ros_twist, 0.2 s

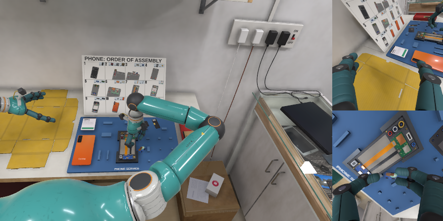R 439 -243 51, 1 -1 -100, 78 -62 2, 30, tips 0 -24 130, 12 23 130, -12 23 130. L 580 127 155, 43 -75 -50, -90 -40 -18, 126, tips 0 75 145, 12 -74 147, -12 -74 147. Base. Camera -247 -166 849, 73 -21 -65, -19 -98 11

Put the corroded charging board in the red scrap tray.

right_twist: {linear: {x: -0.007, y: -0.059, z: -0.002}, angular: {x: 0.00, y: 0.00, z: 1.56}}
right_gripper: {position: 0.030}
right_thumb: {thumb_x: 0.000, thumb_y: 0.001, thumb_z: -0.006}
right_index: {index_x: 0.000, index_y: 0.000, index_z: 0.000}
right_middle: {middle_x: 0.000, middle_y: 0.000, middle_z: 0.000}
left_twist: {linear: {x: 0.000, y: 0.000, z: 0.000}, angular: {x: 0.00, y: 0.00, z: 0.00}}
left_gripper: {position: 0.126}
left_thumb: {thumb_x: 0.000, thumb_y: 0.000, thumb_z: 0.000}
left_index: {index_x: 0.000, index_y: 0.000, index_z: 0.000}
left_middle: {middle_x: 0.000, middle_y: 0.000, middle_z: 0.000}
cmd_vel: {linear: {x: 0.000, y: 0.000}, angular: {z: 0.00}}
